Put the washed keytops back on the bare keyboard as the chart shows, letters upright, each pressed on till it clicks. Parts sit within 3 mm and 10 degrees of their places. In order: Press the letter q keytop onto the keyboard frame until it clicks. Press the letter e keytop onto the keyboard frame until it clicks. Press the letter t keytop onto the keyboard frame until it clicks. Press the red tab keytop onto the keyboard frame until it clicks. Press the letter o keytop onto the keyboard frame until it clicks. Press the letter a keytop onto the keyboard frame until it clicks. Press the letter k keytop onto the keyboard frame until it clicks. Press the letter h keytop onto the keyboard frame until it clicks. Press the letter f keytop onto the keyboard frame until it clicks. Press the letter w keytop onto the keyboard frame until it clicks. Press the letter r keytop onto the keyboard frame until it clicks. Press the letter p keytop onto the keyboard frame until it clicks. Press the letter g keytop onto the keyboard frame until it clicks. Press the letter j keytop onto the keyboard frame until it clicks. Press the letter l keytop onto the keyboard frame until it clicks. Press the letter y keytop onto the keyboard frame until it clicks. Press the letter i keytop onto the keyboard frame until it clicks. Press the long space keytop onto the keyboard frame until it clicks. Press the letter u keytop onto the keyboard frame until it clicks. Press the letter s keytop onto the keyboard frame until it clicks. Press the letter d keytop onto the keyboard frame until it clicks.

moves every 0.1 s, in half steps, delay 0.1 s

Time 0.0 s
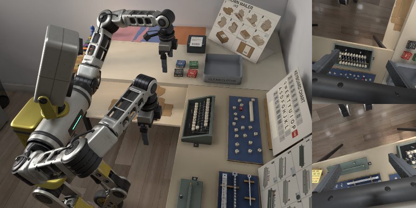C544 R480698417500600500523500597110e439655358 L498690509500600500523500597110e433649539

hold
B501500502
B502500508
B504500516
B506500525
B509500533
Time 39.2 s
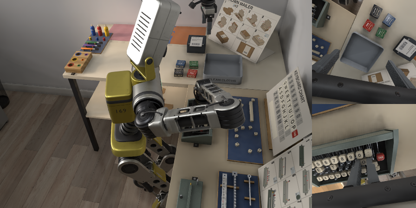C544 R534752474500600500482500402014e547670408 L550690585500600500491500600110e479649593

R501520502
R500522500
R500512500
R500500500
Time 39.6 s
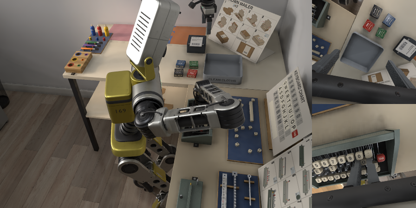C544 R534753474501600500482500402014e547671409 L549690585500600500491500600110e479649593

R500496500
R500496500500500500500
hold
hold
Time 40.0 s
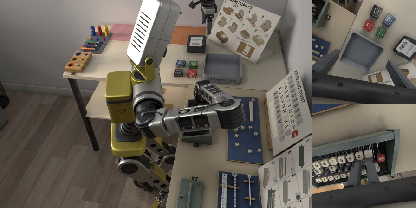C544 R534753474500600500482500402014e547671409 L550690585500600500491500600110e479650593

R500496500500500500510
R500496500500500500506
hold
hold
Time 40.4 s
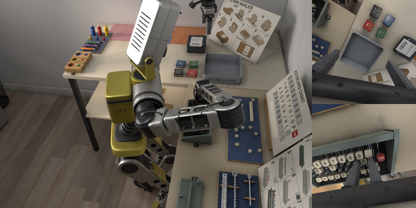C544 R534752474500600500482500402020e547671409 L550690585500600500491500600110e479649593

R500498500
R500486500
R504476502500502500500
R517476508500508500500
R534484518500514500500
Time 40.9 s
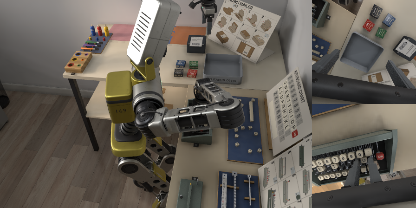C544 R535750475500600500482500402020e547669408 L550690585500600500491500600110e479649593

R558494529500522500500
R578498537500530500500
R593500546500536500500e512508543
R601504551500540500500
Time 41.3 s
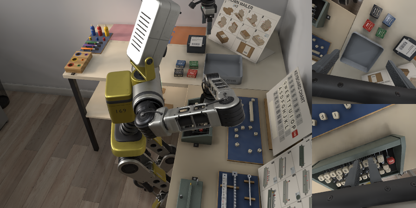C544 R546747480500600500466500406020e548670412 L550690585500600500491500600110e479649593

R604524551500542500500
R605546550501542497500
R593558546501536497500
R578556537502530499500
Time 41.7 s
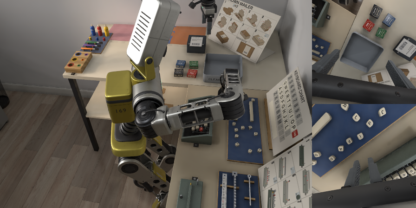C544 R568752491500600500440500420020e551676424 L550690585500600500491500600110e479649593

R554538527502522499500
R534518516501514497500
R514506507
R504502502
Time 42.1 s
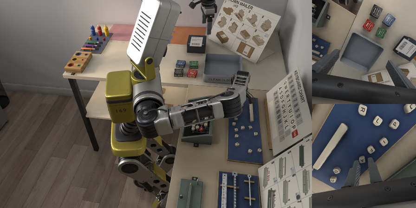C544 R580760497500600500427500432020e552684434 L550690585500600500491500600110e479649593

R500500500500500500500
R500500500
hold
R500502500
R500514500
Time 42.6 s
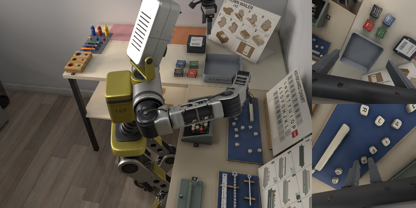C544 R581760497500600500427500432020e552685434 L550690585500600500491500600110e479649593

R502526499
R500522500
R501508502500500500480
R501500502
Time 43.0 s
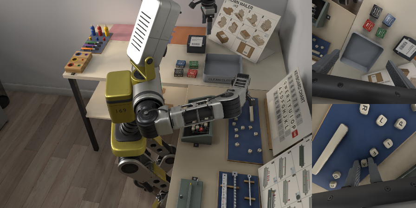C544 R581764497500600500427500432020e552687435 L550690585500600500491500600110e479649593

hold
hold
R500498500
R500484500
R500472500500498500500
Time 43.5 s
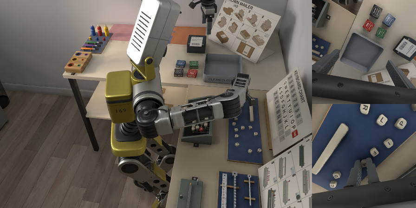C544 R581764497500600500427500432014e552687435 L550690585500600500491500600110e479649593

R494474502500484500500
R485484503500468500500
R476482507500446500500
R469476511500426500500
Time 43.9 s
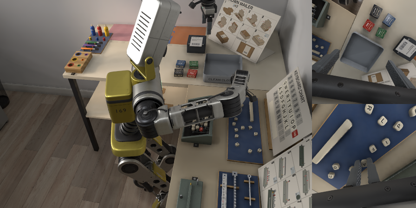C544 R579759498500600500439500421015e552684434 L550690585500600500491500600110e479649593

R463466513500410500500
R460458512498402501500
R460454512498400501500
R458458513500400500500
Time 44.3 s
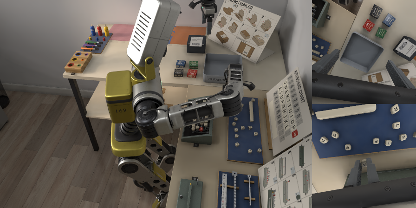C544 R571751500500600500501500400014e552681433 L550690585500600500491500600110e479649593

R458472513500400500500
R458484513500398500500
R458492513498398501500
R458498513499400503500e498500508
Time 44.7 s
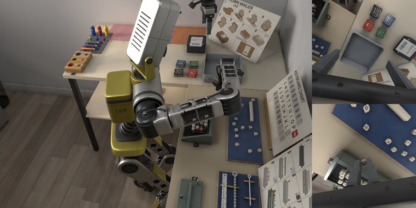C544 R562746503501600500569499427014e551679433 L550690585500600500491500600110e479649593

R458500513501400502500
R458500513500398500500
R458500513500398500500
R459502515500400500500
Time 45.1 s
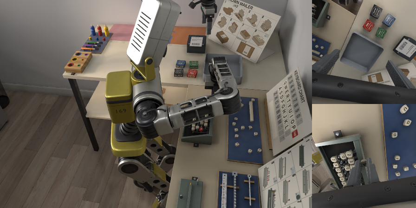C544 R554745506500600500600500493014e551680434 L550690585500600500491500600110e479649593

R458502513500400500500
R458500513500400500500
R458504513498398501500
R460510512498400501500
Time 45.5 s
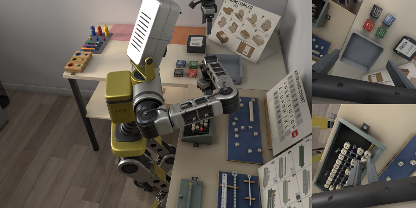C544 R545746509500600500578500562014e551682437 L550690585500600500491500600110e479649593

R464512512500412500500
R471512510500426500500
R478510507500448500500
R486510504500468500500
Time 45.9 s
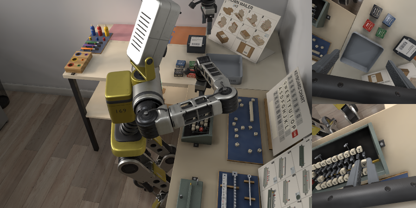C544 R538748511500600500529500596014e551685441 L550690585500600500491500600110e479649593

R494520502501484502500
R498528501
R502520499500500500500
R500508500
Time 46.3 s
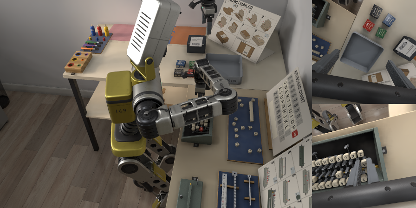C544 R536752512500600500518500598014e551687442 L550690585500600500491500600110e479649593

hold
hold
R502504499
R504506499
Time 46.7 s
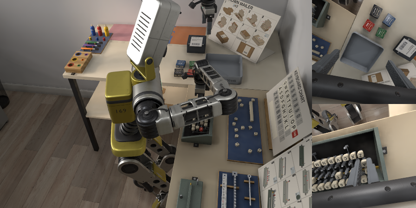C544 R536753512500600500519500598014e551688442 L550690585500600500491500600110e479649593

R504508499
R500512500
R500522500
R500526500
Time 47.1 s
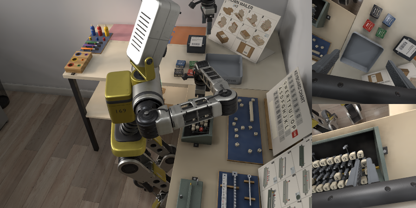C544 R537755512500600500519500598014e551689442 L550690585500600500491500600110e479649593

R500510500
R500500500
R500496500
hold
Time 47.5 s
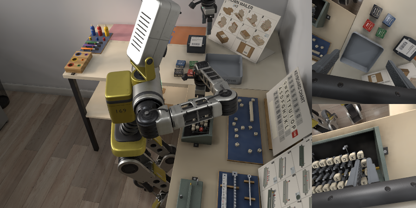C544 R537755512500600500519500598014e551689442 L550690585500600500491500600110e479649593

hold
hold
R500496500500500500510
R500496500500500500506
hold
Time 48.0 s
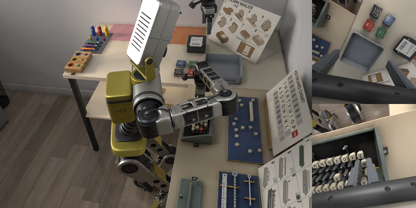C544 R537755512500600500519500598014e551689442 L550690585500600500491500600110e479649593

hold
R500498500
R500486500
R503476498
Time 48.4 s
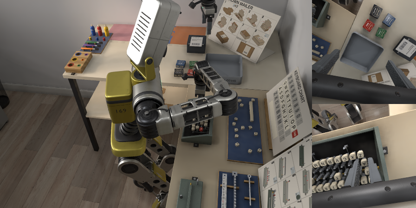C544 R537754512500600500519500598020e551689442 L550690585500600500491500600110e479649593

R514474488500510500500
R531476477500522500500
R553482460500538500500
R570488446500550500500e506486441
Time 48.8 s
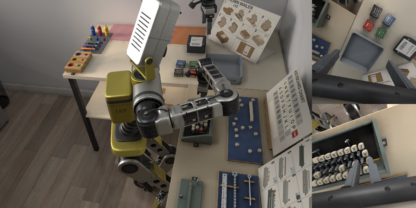C544 R541748508500600500529500596020e552686438 L550690585500600500491500600110e479649593

R583496433500560500500e504486430
R589500429500566500500e502496431
R593506426500568500500
R594512428500566500500
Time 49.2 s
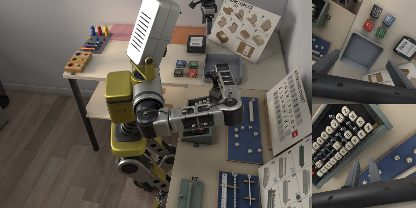C544 R559748494500600500568500573020e553684424 L550690585500600500491500600110e479649593

R594524428500566500500
R593536426500568500500
R594544425500568500500
R592544429499566498500
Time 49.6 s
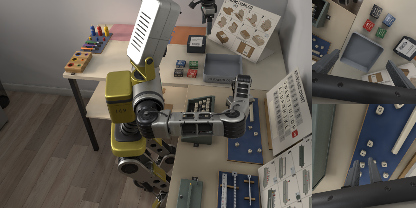C544 R576752480500600501593500537020e552687413 L550690585500600500491500600110e479649593

R582536436499558498500
R568524447500548500500
R548512463500534500500
R529504478499522498500
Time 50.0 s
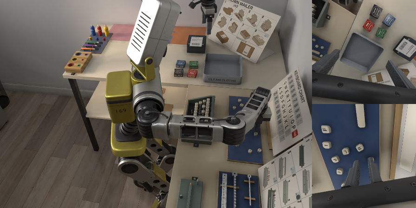C544 R595760466499600500600501491020e552692409 L550690585500600500491500600110e479649593

R513500491499510498500
hold
R500500500
hold
R500502500
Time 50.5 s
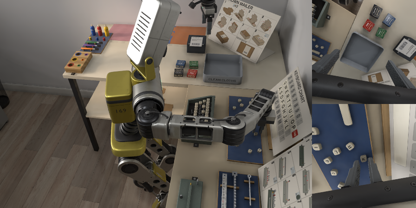C544 R598760464500600500599500485020e552693409 L550690585500600500491500600110e479649593

R500512500
R500524500
R500520500
R500510500500500500480
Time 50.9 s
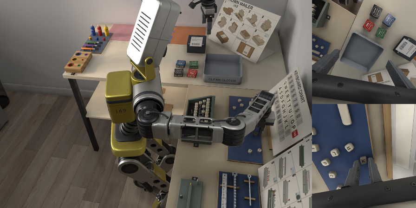C544 R598764464500600500599500485020e552694410 L550690585500600500491500600110e479649593

hold
hold
hold
R500496500
R500484500
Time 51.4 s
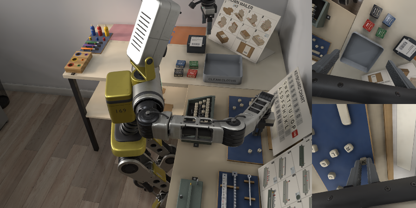C544 R598764464500600500599500485014e552695410 L550690585500600500491500600110e479649593

R497472502500502500500
R481474503500514500500
R459480508500528500500
R432476514500546500500e492468477
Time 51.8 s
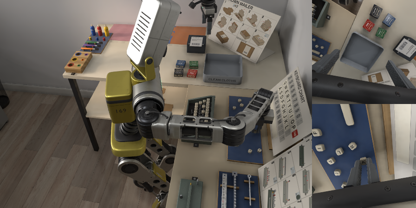C544 R595759464500600500598500478014e552692408 L550690585500600500491500600110e479649593

R409464522500562500500e488460472
R391452524501574502500e488458474
R381444526501580502500
R376456527499584503500
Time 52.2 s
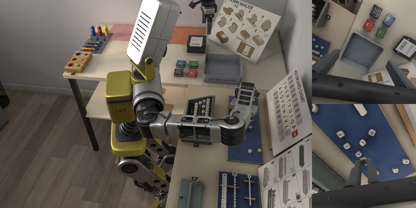C544 R575751469501600501577500436014e549685403 L550690585500600500491500600110e479649593

R376468527499586503500
R376484530499586503500
R377496529501584502500
R391506524501574502500e501474538
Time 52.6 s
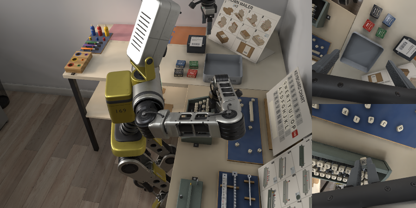C544 R549745475501600500525500403014e548677403 L550690585500600500491500600110e479649593

R409510522501562502500
R436514516499546503500
R461518509498528501500
R481526503500514500500
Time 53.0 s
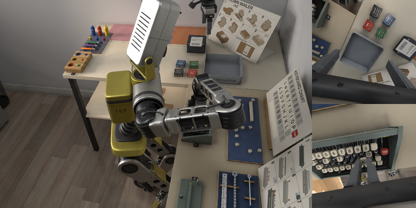C544 R532748479500600500485500401014e548673410 L550690585500600500491500600110e479649593

R494532502
R498522501
hold
R500500500
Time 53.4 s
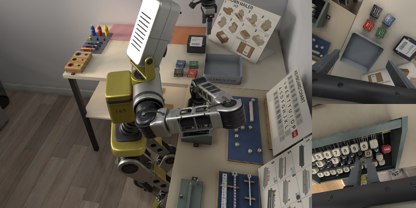C544 R531753479500600500481500402014e550675413 L550690585500600500491500600110e479649593

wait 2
R500504500
R498508501
R498510501
R500510500
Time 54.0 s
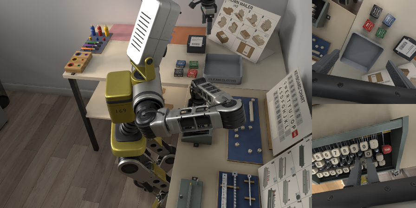C544 R531753479500600500481500402014e550676413 L550690585500600500491500600110e479649593

R500518500
R500522500
R500512500
R500498500
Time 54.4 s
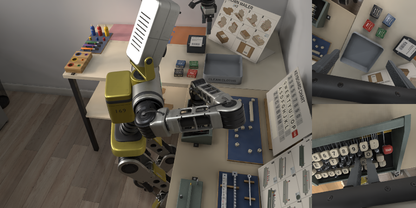C544 R530755479501600500481500402014e550676414 L549690585500600500491500600110e479649593

R500496500
hold
hold
hold
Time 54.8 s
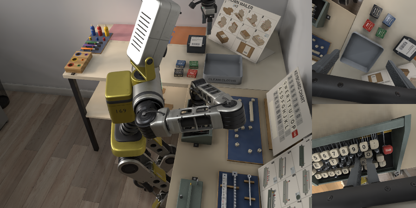C544 R530755479500600500482500402014e550676413 L550690585500600500491500600110e479649593

R500496500500500500510
R500496500500500500506
hold
hold
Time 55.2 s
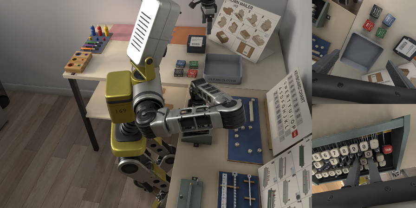C544 R530754479501600500481500402020e550676413 L550690585500600500491500600110e479649593

R500498500
R500486500
R503476498500498500500
R513474491500484500500
R528478484498468501500
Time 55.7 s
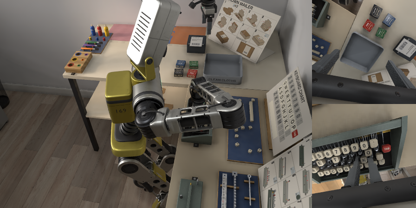C544 R531751479501600500482500402020e549675412 L550690585500600500491500600110e479649593

R549484472498448501500
R566488461500430500500
R577494454500416500500e486514442
R585498451500408500500e484514443
